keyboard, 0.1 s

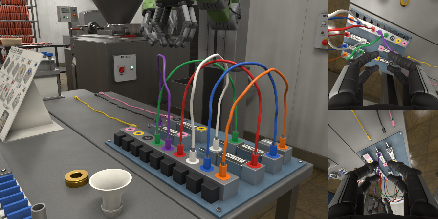R -20 52 987, 9 94 -33, 96 0 27, 18, tips 18 -17 147, 18 17 146, -18 18 146, -18 -17 146. L 25 43 755, -2 100 -7, -87 1 49, 18, tips 18 17 147, 18 -17 146, -18 -17 147, -18 17 146. Base. Camera 355, 0 29 96, 100 0 0

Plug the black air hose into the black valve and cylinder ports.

R> s1 L> f1 s1 B -2 -9 0.5
